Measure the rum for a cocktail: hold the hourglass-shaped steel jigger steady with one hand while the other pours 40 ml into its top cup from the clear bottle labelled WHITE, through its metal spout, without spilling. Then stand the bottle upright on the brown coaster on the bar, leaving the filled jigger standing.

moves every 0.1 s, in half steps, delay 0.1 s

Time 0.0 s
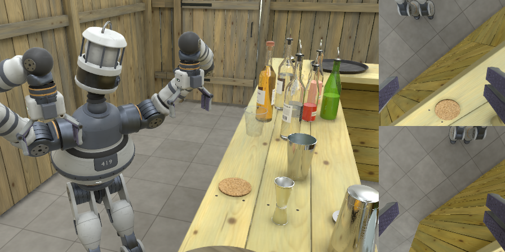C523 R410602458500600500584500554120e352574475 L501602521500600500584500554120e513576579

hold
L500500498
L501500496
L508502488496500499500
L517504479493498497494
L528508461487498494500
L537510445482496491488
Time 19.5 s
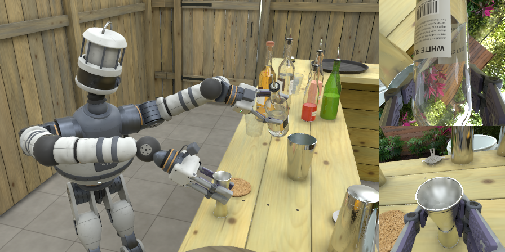C523 R523627446588542480472513405036e405606464 L570596510596529497524425561071e527596576

L430556439536508486500e462460436
L438562448536508486500e460468432
L448562456536510484500e458472436
L460556470536508484500e462480446
L472552479536508484500e465484453
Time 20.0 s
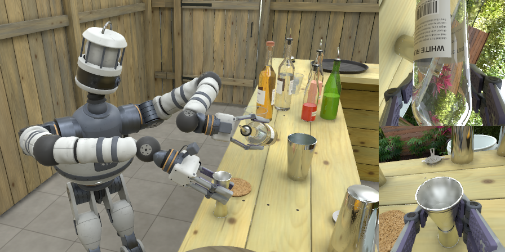C523 R523627446588542480472513405036e405606464 L554611495599516497516408536071e518588559

L484540489530506487500e469486463
L493526495523504490500e473484474
Re500506498 L496514501515502495500e477484484
L498506500510502496500e482488489
hold
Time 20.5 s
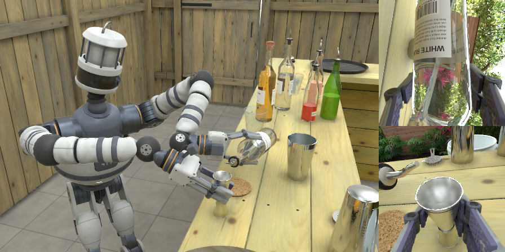C523 R524627446588542480472513405036e405607464 L550621492600507495508402516071e511584551

L498496500506500497500
hold
L498496500506500497500
L500496500506500497500
hold
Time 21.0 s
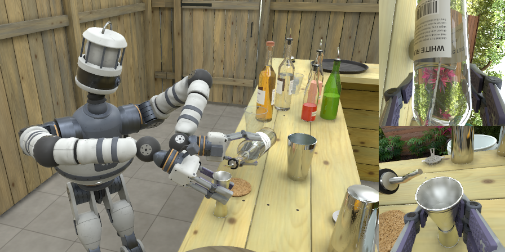C523 R523627446588542480472513405036e405607464 L550621492600507495508401514071e510583551

hold
L498490500507500495500
L498482502511500494500
L499466504518500489500
L499452506526500485500
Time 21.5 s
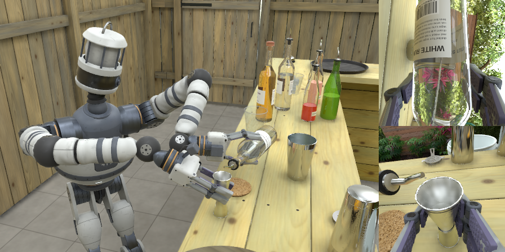C523 R523627446588542480472513405036e405607464 L550620492600505495506401511071e509582550

L498440502531500482500
L498438500533498482500
L498440498533498482500e481478505
L497442496531500482500e483480509
L497442496529500483500
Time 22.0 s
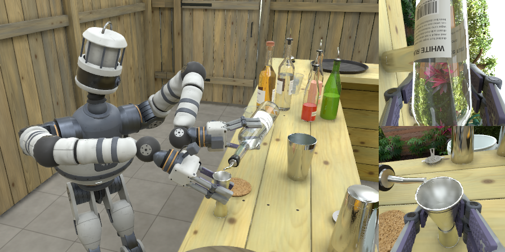C523 R523627446588542480472513405036e405607464 L550608492600493495492401486071e504576552

L495446495528500485500
L495458495520500488500
L495474497513500494500
L498488498
hold
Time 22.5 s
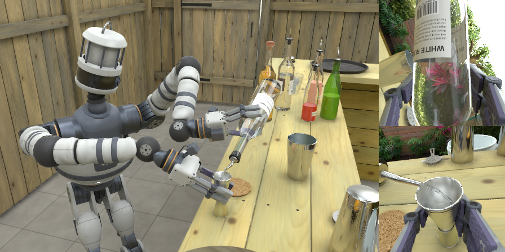C523 R523627446588542480472513405036e405607464 L550597491598484493482407467071e500572553

hold
hold
hold
L500496500500500498500
hold
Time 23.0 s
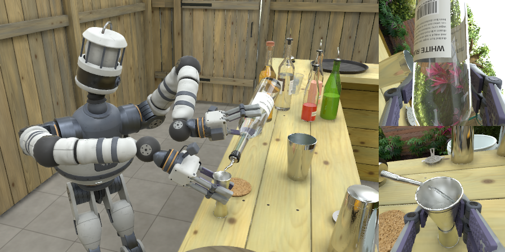C523 R523627446588542480472513405036e405607464 L550597491598484493482408466071e499572553

hold
L498496500
hold
hold
hold
